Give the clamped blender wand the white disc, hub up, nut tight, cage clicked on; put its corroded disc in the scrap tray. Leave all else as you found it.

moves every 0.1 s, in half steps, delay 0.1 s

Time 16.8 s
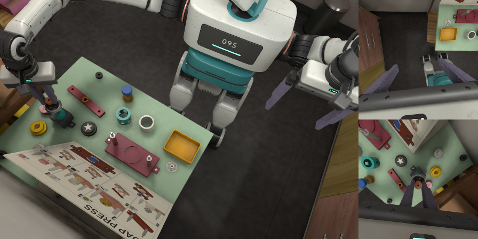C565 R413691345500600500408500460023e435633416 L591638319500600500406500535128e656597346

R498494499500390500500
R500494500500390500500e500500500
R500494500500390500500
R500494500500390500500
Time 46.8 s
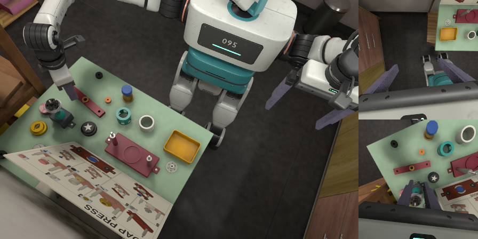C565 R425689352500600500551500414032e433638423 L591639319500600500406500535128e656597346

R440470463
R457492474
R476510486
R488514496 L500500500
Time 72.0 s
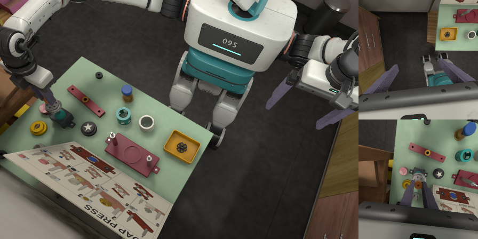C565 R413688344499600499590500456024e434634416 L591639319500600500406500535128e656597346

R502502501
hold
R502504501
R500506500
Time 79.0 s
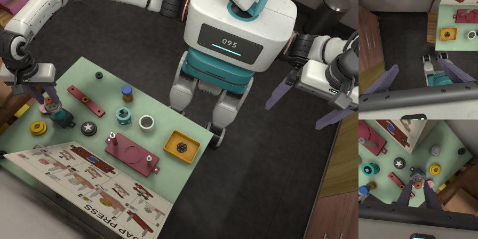C565 R413691345500600500404500473035e434633416 L591638319500600500406500535128e656597346

R500500500500390500500
R500500500500390500500e500500500
R500500500500392500500
R500500500500392500500
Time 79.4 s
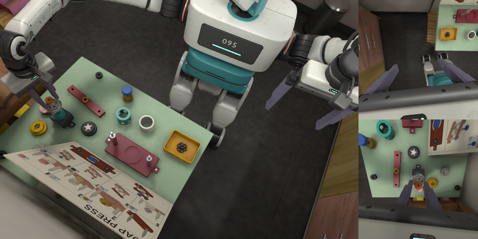C565 R413691345500600500446500416035e434634416 L591638319500600500406500535128e656597346

R500500500500392500500
R500500500500392500500
R500500500500390500500e502496501
R500500500500390500500
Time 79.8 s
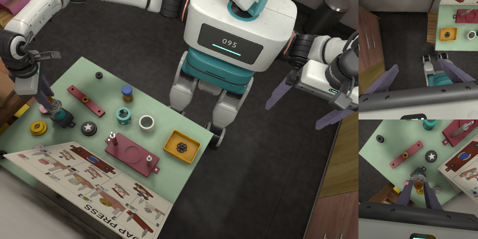C565 R413691345500600500535500406035e434634416 L591638319500600500406500535128e656597346

R500498500499392502500
R500500500500410500500
R500500500502450501500
hold
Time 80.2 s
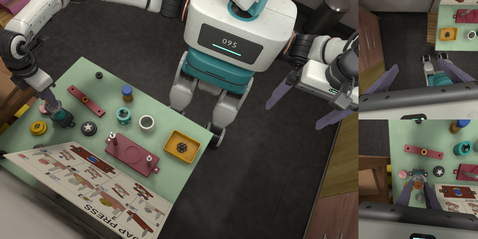C565 R413691345500600500588500453035e434635416 L591638319500600500406500535128e656597346

hold
R500500500500502500466
hold
hold
hold
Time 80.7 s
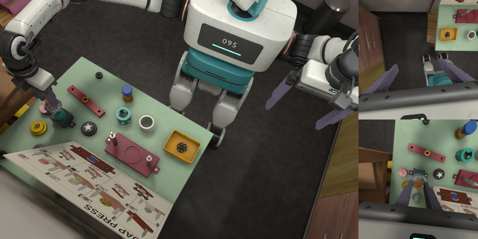C565 R413691345500600500589500454035e434635416 L591638319500600500406500535128e656597346

hold
hold
R500500500500516500500
R500500500500560500500
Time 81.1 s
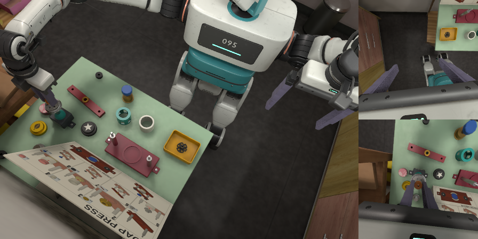C565 R413691345500600500588500453023e434635416 L591638319500600500406500535128e656597346

R500500500500596500500
R500500500500606500500e502492501
R500500500500608500500
R500502500500610500500
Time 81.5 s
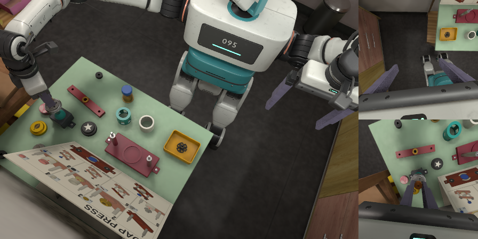C565 R413691345500600500547500412023e434634416 L591638319500600500406500535128e656597346

R500502500500610500500
R500502500500610500500
R500502500500610500500e503490502
R500502500500608500500
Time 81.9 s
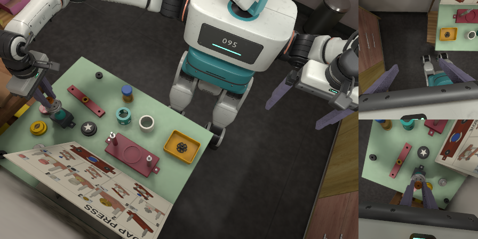C565 R413691345500600500456500410023e434633416 L591639319500600500406500535128e656597346

R499502502500608500500
R499502502500610500500
R499502502500610500500
R500502500500610500500
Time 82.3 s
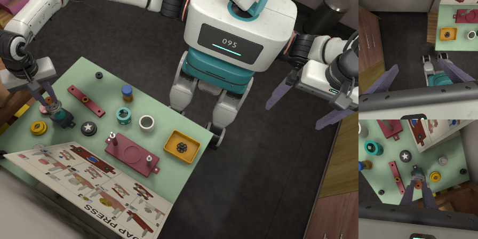C565 R413691345500600500404500472023e435633416 L591638319500600500406500535128e656597346

R500502500500610500500e502494504
R500502500500610500500
R500502500500610500500
R500502500500608500500
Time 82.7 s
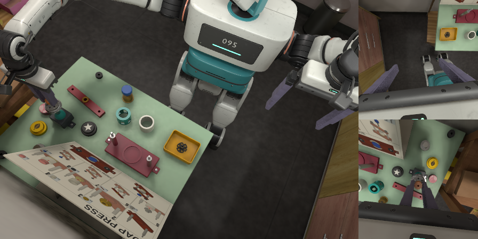C565 R413691345500600500415500553023e435632416 L591638319500600500406500535128e656597346

R500502500500608500500e503490502
R500502500500610500500
R500502500500610500500
R500502500500610500500
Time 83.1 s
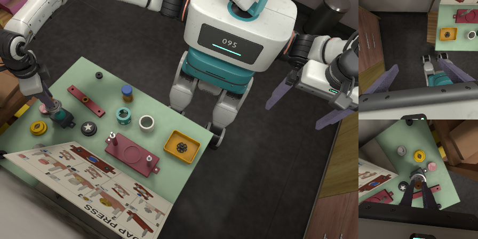C565 R413691345500600500482500598023e435630416 L591639319500600500406500535128e656597346

R500502500500610500500
R500502500500608500500
R500502500500608500500e503490500
R500502500500610500500
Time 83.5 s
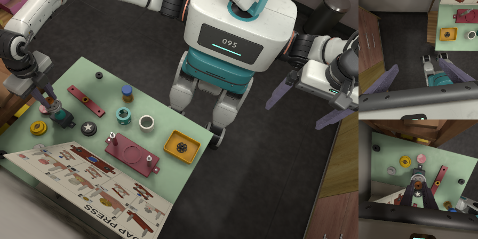C565 R413691345500600500552500586023e435630416 L591638319500600500406500535128e656597346

R500502500500610500500
R500502500500610500500
R500502500500592500500
R500502500500550500500
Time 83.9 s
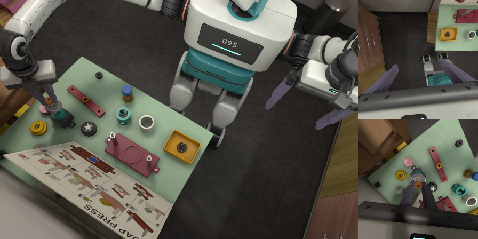C565 R413691345500600500599500510023e436628416 L591638319500600500406500535128e656597346

hold
hold
R500502500500498500511
hold
hold
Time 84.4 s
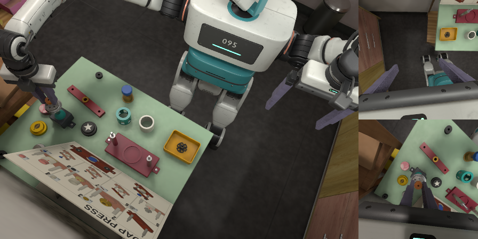C565 R413691345500600500600500497023e436628416 L591638319500600500406500535128e656597346

hold
hold
hold
R500498500500496500500
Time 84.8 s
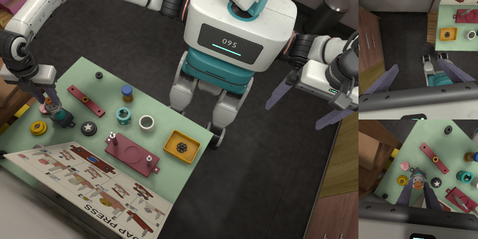C565 R413691345500600500600500497034e436629416 L591638319500600500406500535128e656597346

R500498500500462500500
R500500500500420500500e500498500
R500500500500396500500
R501500498500390500500
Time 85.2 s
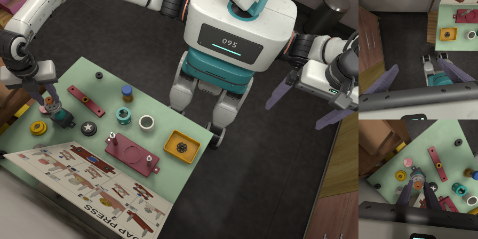C565 R413691345500600500593500537034e436629416 L591638319500600500406500535128e656597346

R500500500500390500500
R498500499500392500500
R499500502500392500500
R500500500500390500500e500502503
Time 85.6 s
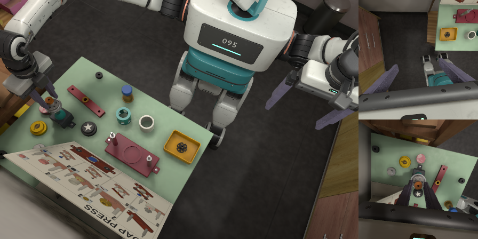C565 R413691345500600500525500597034e435631416 L591638319500600500406500535128e656597346

R500500500500390500500
R500500500500390500500
R500502500500390500500
R500500500500390500500
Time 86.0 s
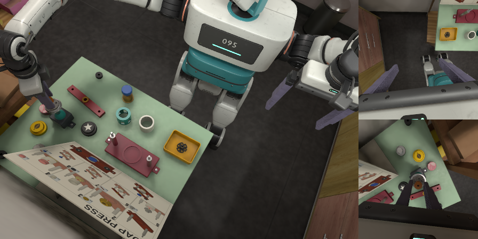C565 R413691345500600500445500583034e435632416 L591638319500600500406500535128e656597346

R500500500500390500500e500500503
R500500500500392500500
R500500500500392500500
R500500500500390500500
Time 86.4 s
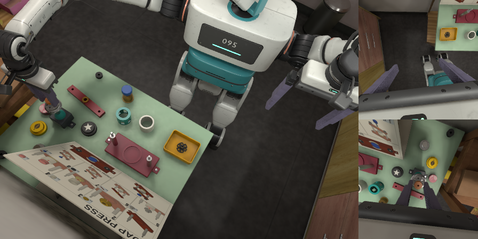C565 R413691345500600500401500515034e435632416 L591638319500600500406500535128e656597346

R500500500500390500500
R500500500500390500500e500500500
R500500500500390500500
R501500498500390500500
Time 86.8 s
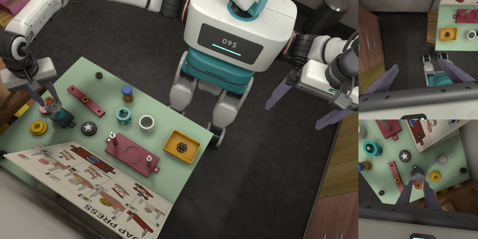C565 R413691345500600500423500436034e434633416 L591638319500600500406500535128e656597346

R500502500500392500500
R500500500500392500500
R500500500500390500500e500500500
R500500500500390500500
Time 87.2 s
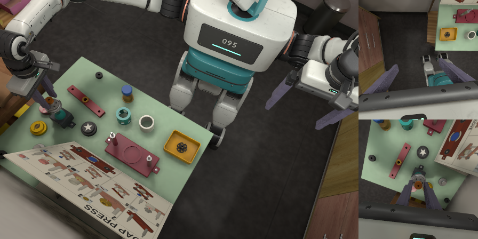C565 R413691345500600500495500400034e434634416 L591638319500600500406500535128e656597346

R500498500500390500500
R499500502502390501500
R500500500502390501500e501498498
R500500500500394500500
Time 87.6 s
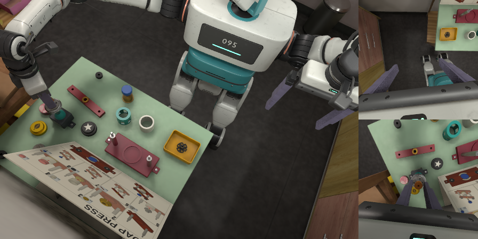C565 R413691345500600500563500423034e434635416 L591638319500600500406500535128e656597346

R500500500500428500500
R500500500500472500500
hold
R500500500500500500466
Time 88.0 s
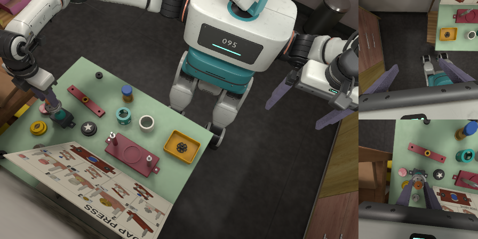C565 R413691345500600500590500456034e434635416 L591638319500600500406500535128e656597346

hold
hold
hold
R500500500500504500500
R500500500500538500500
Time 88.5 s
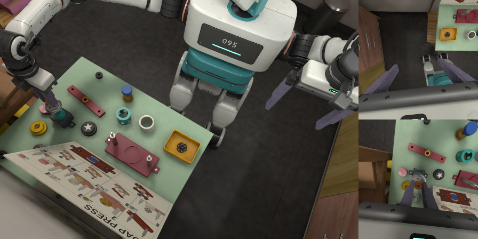C565 R413691345500600500590500456023e434635416 L591638319500600500406500535128e656597346

R500500500500582500500
R500500500500604500500
R500500500500608500500e502494501
R500500500500610500500
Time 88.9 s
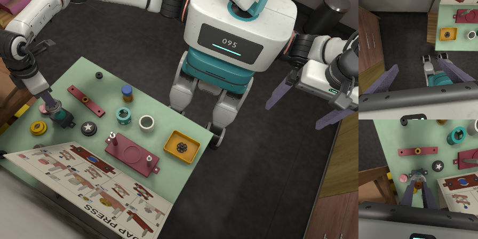C565 R413691345500600500557500418023e434635416 L591638319500600500406500535128e656597346

R500500500500610500500
R500502500500610500500e502494501
R500502500500610500500
R499502502500608500500
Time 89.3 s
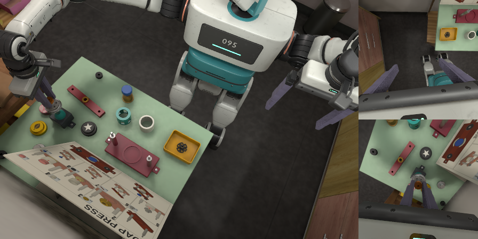C565 R413691345500600500467500406023e434634416 L591638319500600500406500535128e656597346

R499502502500608500500
R499502502500610500500e502494501
R499502502500610500500
R499502502500610500500
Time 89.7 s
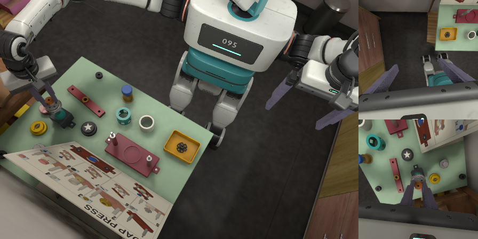C565 R413691344500600500412500452023e434633416 L591639319500600500406500535128e656597346

R499502502500610500500
R499502502500610500500e502494504
R500502500500606500500
R500502500500584500500
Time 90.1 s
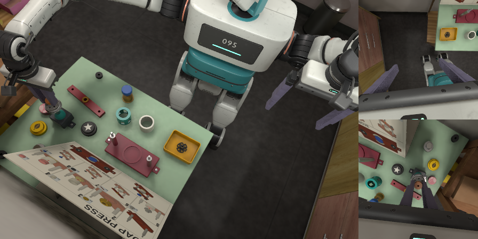C565 R413691344500600500409500542023e435632416 L591638319500600500406500535128e656597346

R500502500500556500500
R500502500500540500500
R502502501500536500500
R500502500500536500500
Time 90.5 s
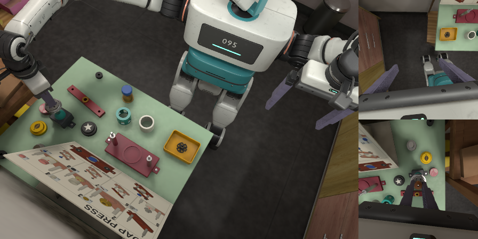C565 R413691344500600500435500576023e435632416 L591638319500600500406500535128e656597346

R500502500500538500500
R500502500500560500500e503490502
R500502500500590500500
R500502500500606500500
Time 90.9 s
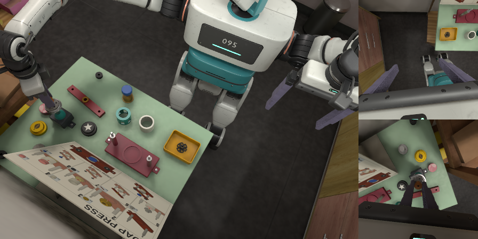C565 R413691345500600500471500596023e435630416 L591638319500600500406500535128e656597346

R500502500500608500500
R500502500500608500500
R500502500500610500500
R500502500500610500500e503492502
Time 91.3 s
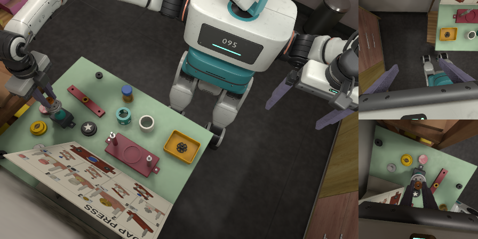C565 R413691345500600500541500591023e435630416 L591638319500600500406500535128e656597346

R500502500500608500500
R500502500500608500500
R500502500500606500500
R500502500500572500500
